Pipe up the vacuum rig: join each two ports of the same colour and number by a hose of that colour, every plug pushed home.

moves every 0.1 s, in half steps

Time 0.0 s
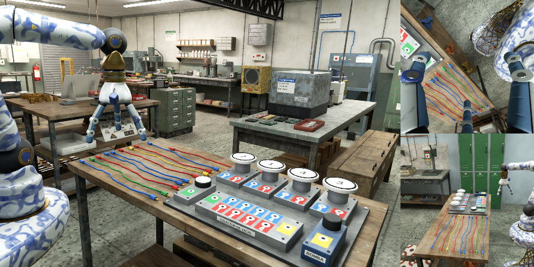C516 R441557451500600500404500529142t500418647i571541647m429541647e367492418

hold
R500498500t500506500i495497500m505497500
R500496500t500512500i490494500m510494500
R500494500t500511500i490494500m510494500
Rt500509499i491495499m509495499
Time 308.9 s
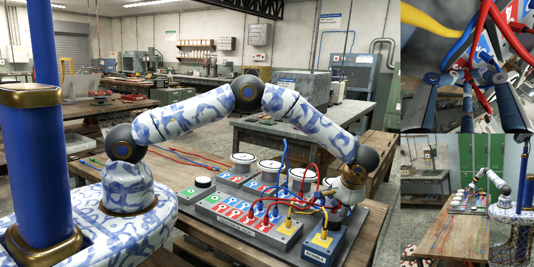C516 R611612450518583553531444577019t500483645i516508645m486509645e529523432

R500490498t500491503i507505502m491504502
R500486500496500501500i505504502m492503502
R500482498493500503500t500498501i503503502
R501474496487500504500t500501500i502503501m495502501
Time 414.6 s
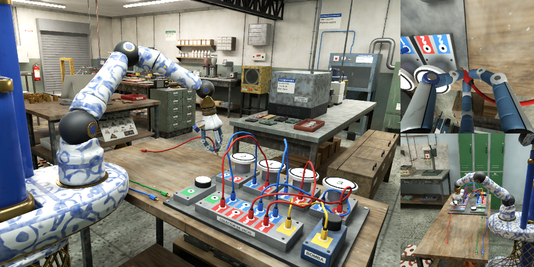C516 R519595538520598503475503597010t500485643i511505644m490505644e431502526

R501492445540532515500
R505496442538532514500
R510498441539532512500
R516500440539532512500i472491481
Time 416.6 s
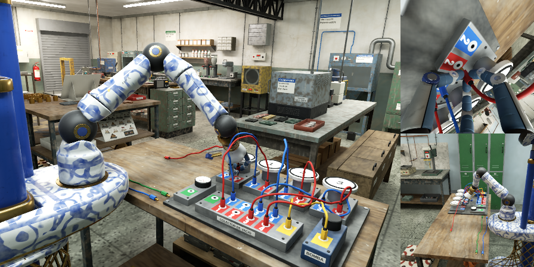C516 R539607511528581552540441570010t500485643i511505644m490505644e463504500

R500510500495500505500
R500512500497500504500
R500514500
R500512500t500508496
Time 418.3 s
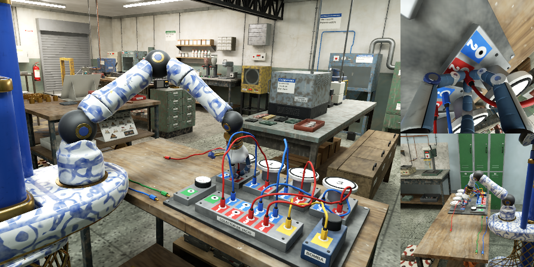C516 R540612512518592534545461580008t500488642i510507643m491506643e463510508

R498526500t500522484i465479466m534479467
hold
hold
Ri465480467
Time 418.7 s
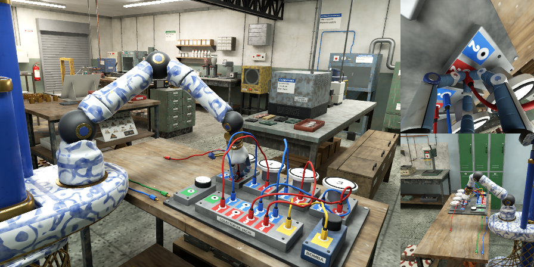C516 R540613512518593533546463581007t500488641i510506643m491506643e463510509

hold
hold
hold
R498512500t500512493i478487485m522487485
R498504498t500501499i497498499m503498499
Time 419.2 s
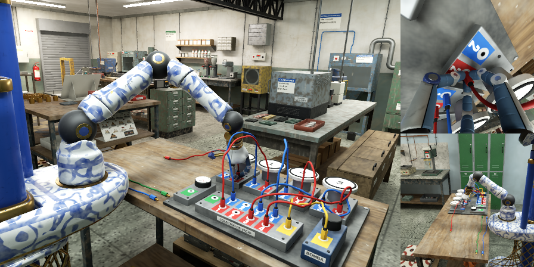C516 R540613512518593533546463581008t500488642i511506644m490506643e463510509

R498500498t500499500i500500501m500500501
R498496498t500499500i500501500m499500500
R498490500498500502500i500500499m500500499e494502509
R498486500495500503500
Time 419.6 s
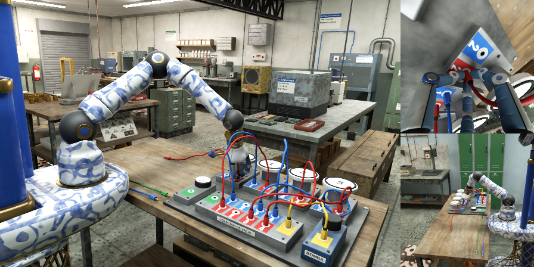C516 R539612511517593531546464581013t500486642i513508645m488507644e462510510

R498478498489500506500
R497474495482500509500t500498500i500500499m501500499
R495468493475498514500t500491502i508504500m492505500
R492462489471498516500t500489503i510506501m489506501
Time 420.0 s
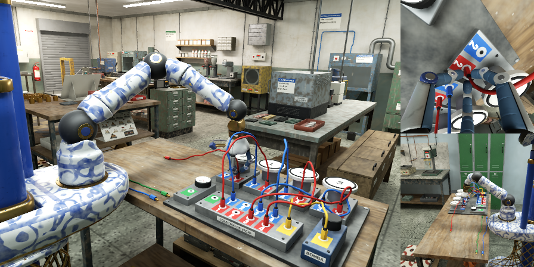C516 R538606510509598518548480585021t500481643i516509644m485509644e460511513

R482440487471500514500t500491503i509505502m490505502
R469420493478498511500t500494502i505503502m494503502
R448416518487488508500t500496502e449464516
R432426544491476507500i502501501e434458518
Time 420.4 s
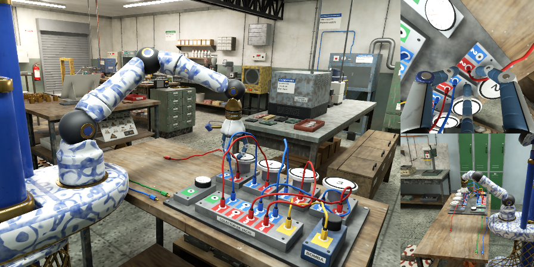C516 R530590510502600505544495590038t500473646i523513646m477514646e453507517

R414444555493466507500e422454516
R403462549493462507500e419454511
R398482540493458507500e420458505
R395496533492456509500t500503500i498499500m501499500e423462498
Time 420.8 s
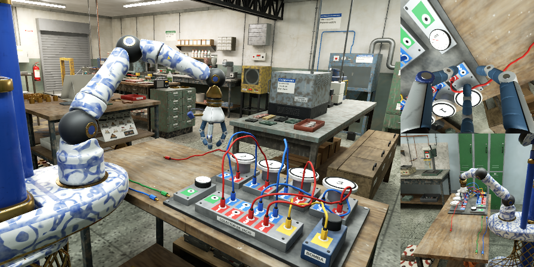C516 R510584520498600499518501598039t500472647i524514646m477514646e436497519

R395506525492456509500t500505500i496498500m503498500e428464492
R395514519493454507500t500505500e429466486
R396520515493454505500i497498500m503498500
R396526513493454505500t500507497i491495496m508495497
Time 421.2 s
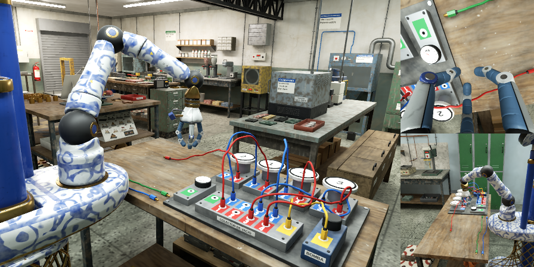C516 R489587524496600492485507599030t500478646i520512646m480512646e421490516

R397530509495454503500t500501500i499499500m501500500
R397534508498454500500t500505498i495497498m505497498
R397536508498456498500t500497502i503502502m498502502e446472461
R396538505498458498500e450478461
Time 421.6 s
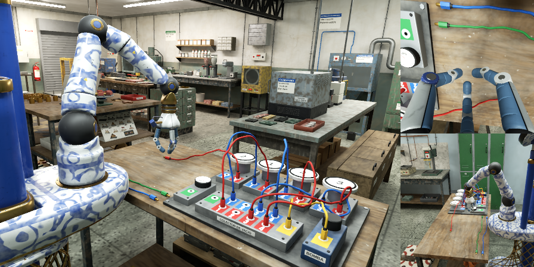C516 R467594525500599490454509588024t500480646i517510645m483510645e409483508

R396544505501460496500e456482462
R396546505501464494500
R398550506501466494500m499500500
R402554506501470496500
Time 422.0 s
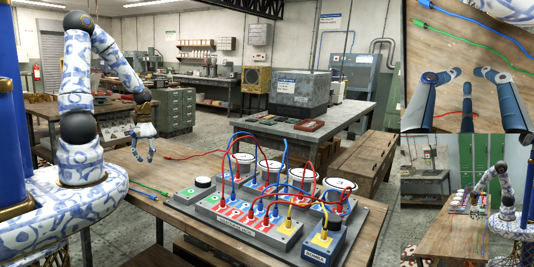C516 R445605527507599491433511573028t500478647i519511646m481511647e400480501

R418550507500476498500
R436544506500484498500
R461534504500492500500
R480526501
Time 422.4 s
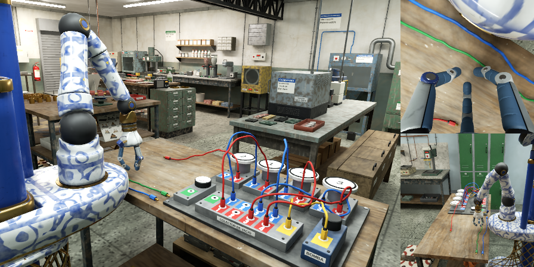C516 R434613528509599491426513566028t500478647i519511646m481511646e394482505

R494514501
hold
hold
hold
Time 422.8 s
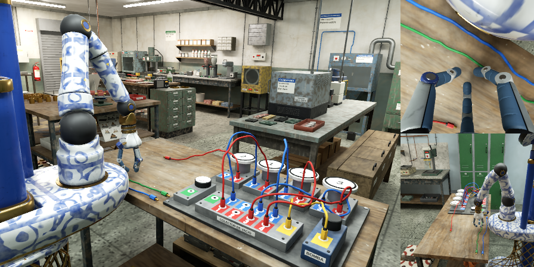C516 R433615528509599491426512566028t500478647i519511646m481511646e395483506

hold
hold
B498495500
B495488500
B492479500
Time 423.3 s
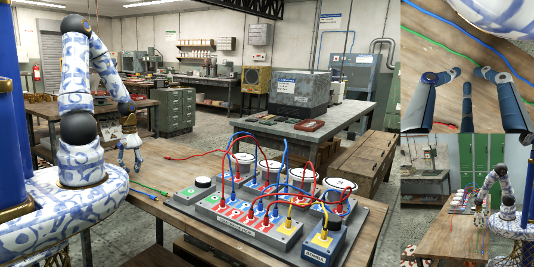C516 R435615525509599491426512566028t500478647i519511646m481511646e396483504

B489471500
B486463500
B484458500
B482455500
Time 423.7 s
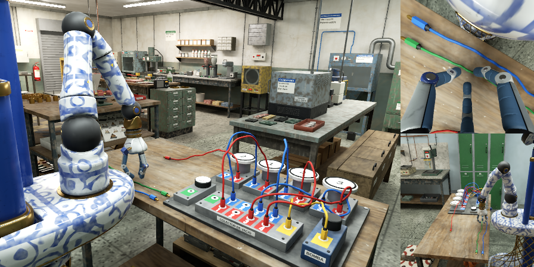C516 R443615510509599491426512566028t500478647i519511646m481511646e403483491

B482454500
B482454500
B483456500
B484460500
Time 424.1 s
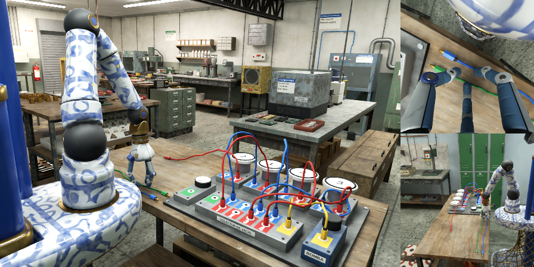C516 R453615492509599492426512566028t500478647i519511646m481511646e413483472

B486465500
B489473500
B493481500
B496489500
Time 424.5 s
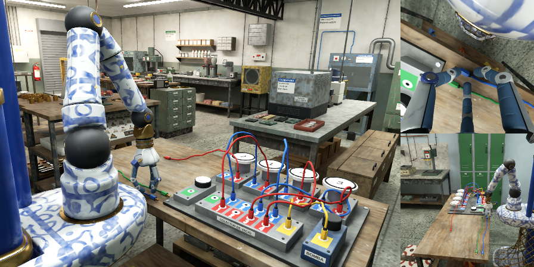C516 R458615482509599492426512566028t500478647i519511646m481511646e419483461

hold
hold
hold
hold
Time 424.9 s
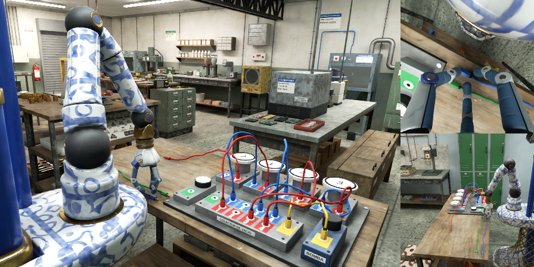C516 R458615482509599491426512566028t500478647i519511646m481511646e420483460

hold
R504504503
R507508505
R511510508
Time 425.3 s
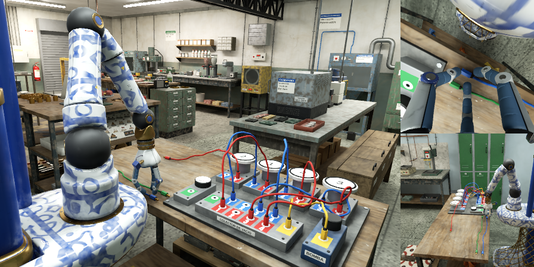C516 R459616482509599491426512566028t500478647i519511646m481511646e420484461

R511512508502500500500
R509516506
R507516505
R506516503
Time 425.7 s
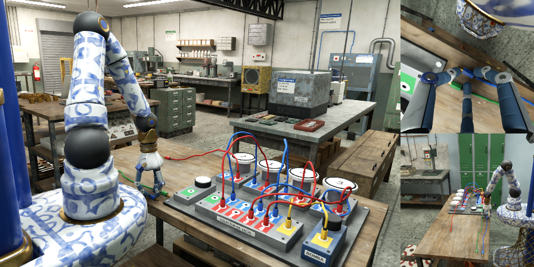C516 R461619484509599492426512566028t500478647i519511646m481511646e422485465

R502518500
R502516500
R500512502
R500508500
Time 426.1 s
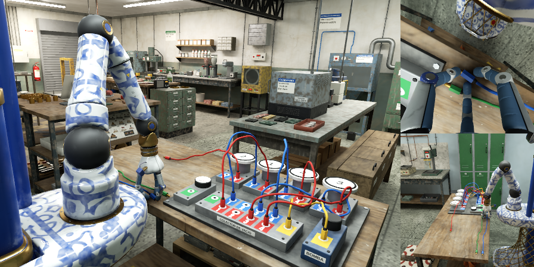C516 R461622484509599492426512566029t500477647i519511646m481511646e424487468

R500506500t500501499
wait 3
Rt500499500i498499500m502499500
Ri496498500m504498500
hold
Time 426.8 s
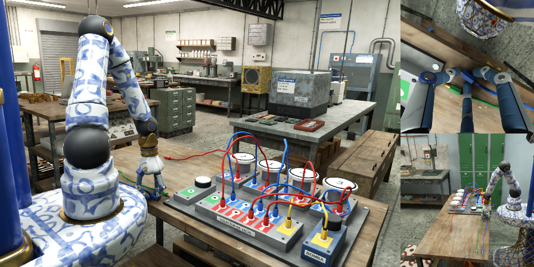C516 R461622484509599492426512566026t500477646i517510646m483510646e424488469

R500500500i496498500m504498500
Rt500499500i496498500m504498500
Ri496497500m504498500
Rt500499501i500499500m502499500
R500502500t500502500i496498498m504498498
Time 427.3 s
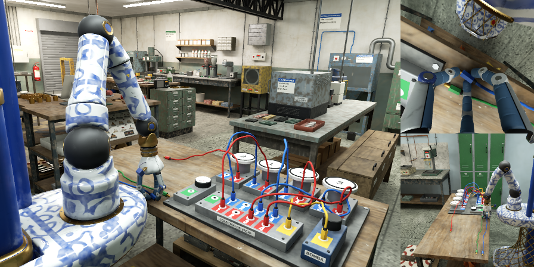C516 R461622484509599492426512566022t500476646i515508647m486508647e424487468

hold
hold
Ri496498498
hold
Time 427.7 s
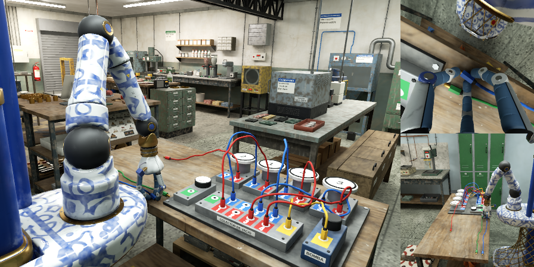C516 R461622484509599492426512566021t500476646i514508646m486508646e424487469

hold
hold
R500500500500500500500
R498500502489500490500
R495500503478500476500
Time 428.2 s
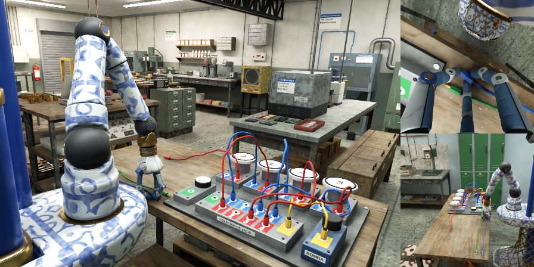C516 R461622484513598487427519565021t500477646i514508646m486508646e421489470

R493500505469498465500e354572539
R493500505464498458500
R493500507461500453500
R493500507461500453500
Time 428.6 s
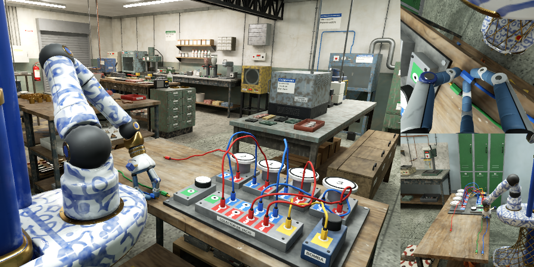C516 R460622484541583463438556555020t500477646i514507646m486507646e390507477

R495500505466500460500
R497500504473500467500
R498500502483500481500
hold
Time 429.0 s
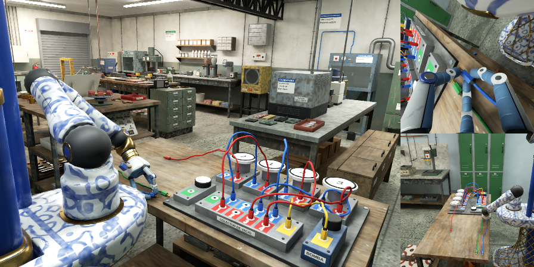C516 R460621485556566450450575544019t500478646i514507646m487507646e376525479

hold
hold
hold
hold
R500496500
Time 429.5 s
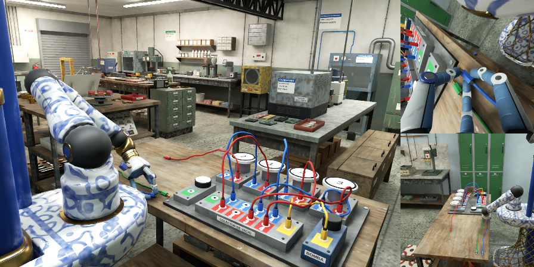C516 R460621485556566450450575544019t500478646i514507646m487507646e376525479

R500492500t500504498i492497496m507497496
R500488500t500509496i486493492m514493492
R500482500t500512495i483491490m517491490
R500476500t500509496
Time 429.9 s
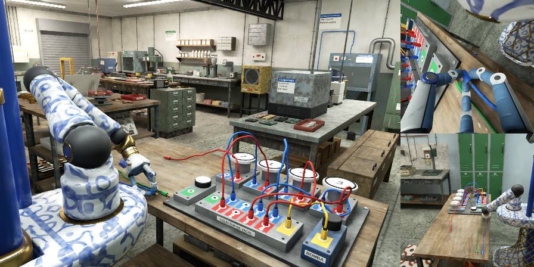C516 R460618485556567451450575544012t500483644i512504644m488504644e376524478

R500476498i483494491m517494491
R500484498
hold
Rt500506497
Ri483494490m517495490
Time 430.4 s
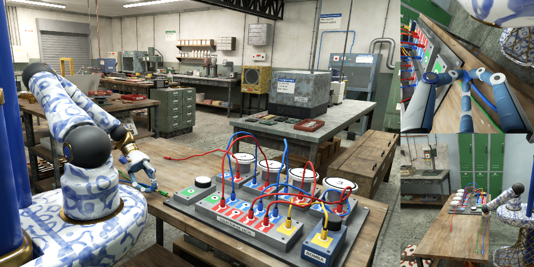C516 R460615485556567451450575544012t500483643i512504645m488504645e376521476

R500498500t500509496i480493488m521493488
R502492502t500513494i475490483m525491483
R505480509t500513493i474490482m526490482
R505464521i474489481
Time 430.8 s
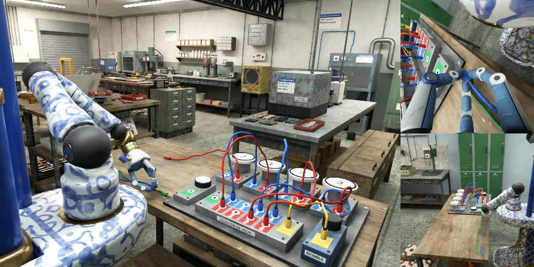C516 R460613486556567451450575544010t500485643i511505644m489504644e377520476

R502450535502504502500m526490481e512482498
R502438551507516507500m527490481
R502430561511528510500i474490481
R501428565514538510500
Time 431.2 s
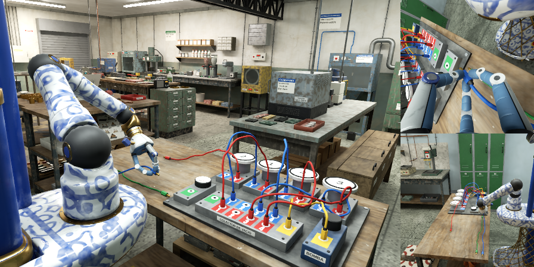C516 R460601495548571448452570553010t500485643i511504644m489504644e383514477

R500430563518542511500i473490481m527491481
R502434559521546509500t500511494e557482525
R503438555521548508500e551488525
R501442555523548506500e548488518
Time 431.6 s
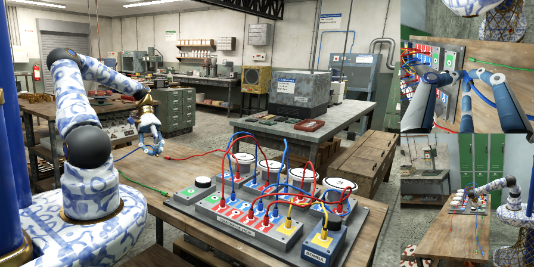C516 R460587508525581447469559575010t500485643i511505644m489505644e395509482

R502444551526546502500i473491481e541486511
R504446547527546498500t500511495e534486505
R507446546529546497500e528484501
R509446544531544495500m528491481
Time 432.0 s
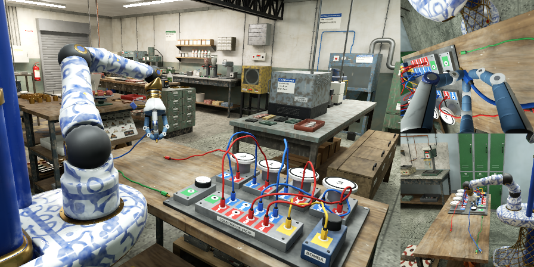C516 R460576519510590458497542591010t500485643i511505644m489505644e402506483

R511446542534542493500
R520448536534540491500i472490480
R534452528534538489500
R551470512536538488500t500510495m528491480e501480480
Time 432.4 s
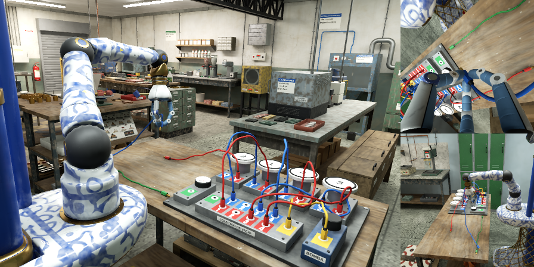C516 R464565527507598479527519595010t500485643i511505644m489505644e405501480

R564492494537536486500i472491480e494480477
R568512483537534484500e486480473
R569524475539532482500e482482471
R567534473538530480500i471491479
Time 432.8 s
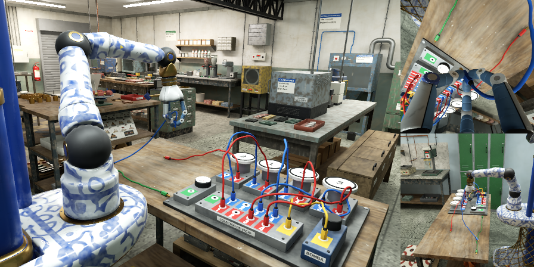C516 R478566525515599504551489586010t500485643i511505644m489505644e403497475

R568542471538530480500t500509495
R569546473538530480500m529491480
R571552473536530478500
R577558478532528477500e520494503
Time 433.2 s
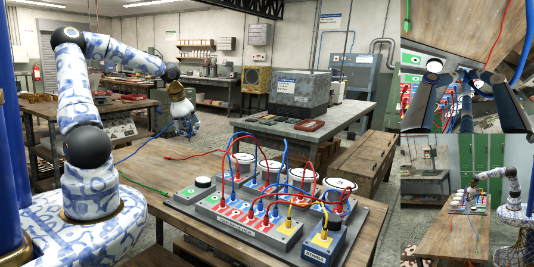C516 R494576520532592525564460566010t500485643i511505644m489505644e403495471

R580562481530528477500t500515492i475487482m525487482e541492511
R585566488526528478500e562492518
R587570490520528479500e578502529
R587574498510518486500i474488482e578530553
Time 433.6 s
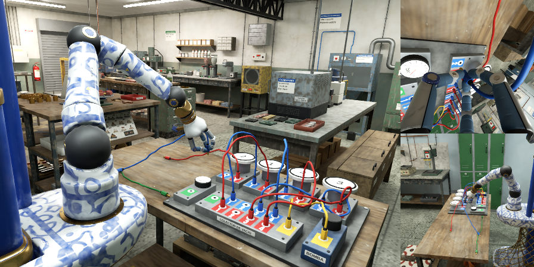C516 R512589518551580533567440543010t500485643i512504644m489504644e415494476

R584572506503508494500
R571562512
R554552515
R535536512
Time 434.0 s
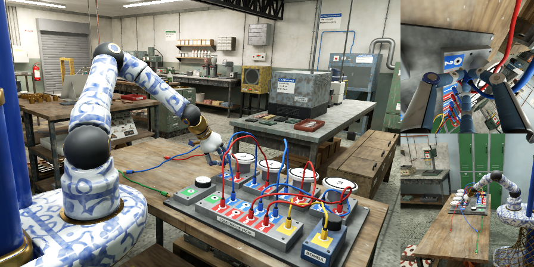C516 R527602519554578531568438539010t500485643i512504644m489504644e427506489

R517524509
R506512503
hold
R500502500
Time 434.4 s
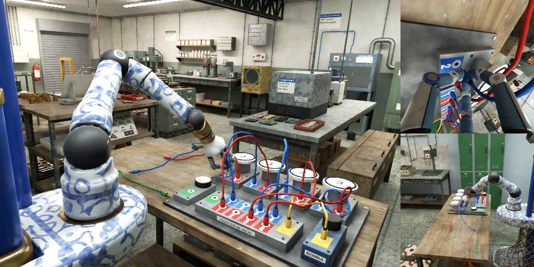C516 R530605520554578532567438540010t500485643i511504644m489504644e429509492

hold
hold
R500500500501500504500
R500502500501500508500
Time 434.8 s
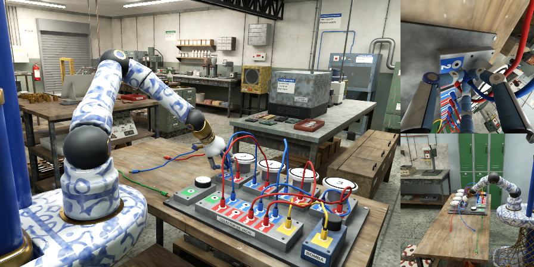C516 R530605520553579532568438540010t500485643i511504644m489504644e430509491

R500506500500500512500
R502506500500500514500
R502508498500500512500
R500510498
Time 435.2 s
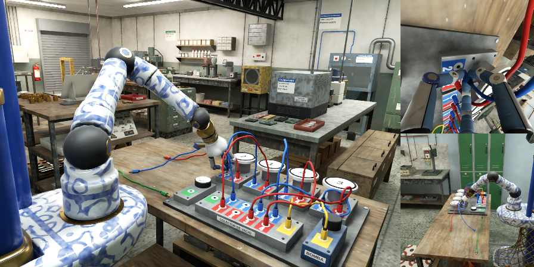C516 R530607520546583532573444539010t500485643i511504644m489504644e435508490

R500512498
R500510500
R500508500
R500506500
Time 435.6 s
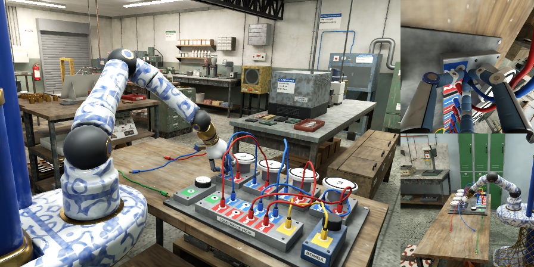C516 R530609520546583532573445540010t500485643i511504644m489504644e436509491

hold
R500504500
hold
hold
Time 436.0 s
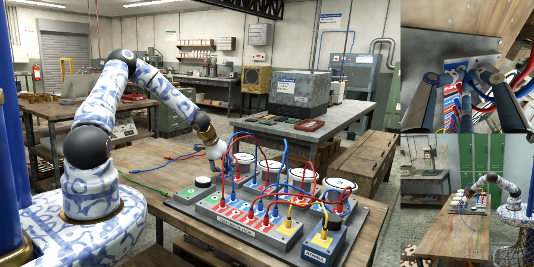C516 R530609520546583532573445540010t500485643i511504644m489504644e436509491

R500504500500500502500
R502508502494498509500t500524485i465482469m534482470
R502512502490498514500t500526482i462481464m537481465
R502516502489500516500t500526482i462481463m537480464
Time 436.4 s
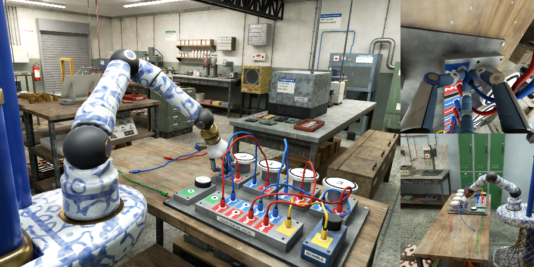C516 R530610520540587529576451542008t500487642i511504644m490505644e438509491

R502518502487500518500
R504520503487500520500
R502522500487498518500
R500524500492500513500
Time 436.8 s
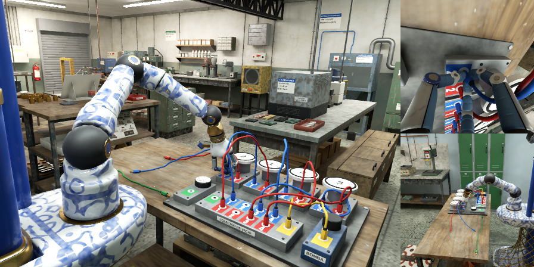C516 R530612521529593521581464546007t500489641i511505644m491506643e441514494

R498528500495500505500
R498528500
hold
hold
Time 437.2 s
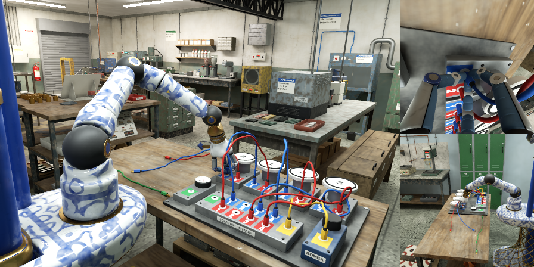C516 R530612520529593521581464546007t500490640i511505644m491507643e442515494

hold
R500528500t500521486m535477465
R500532500
R500532500
hold
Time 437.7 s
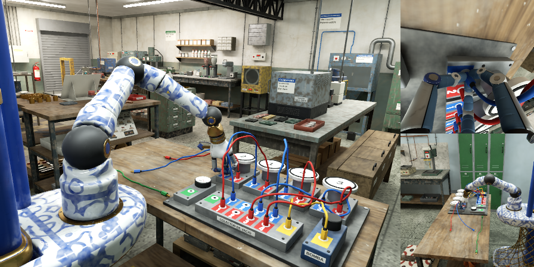C516 R530613520529593521581464546007t500490640i512505644m492508643e442515494

hold
R502522502
hold
hold
R502520502
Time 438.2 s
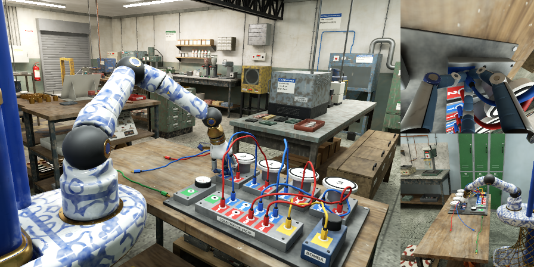C516 R530614520529593521581464546007t500490640i512504644m492508643e442515494

R500512502t500518489i465482469m531479471
R498504500t500506498i481491487m515488489
R498498500t500492505i501503500m495499501
R498494500t500489506i507507502m489503503
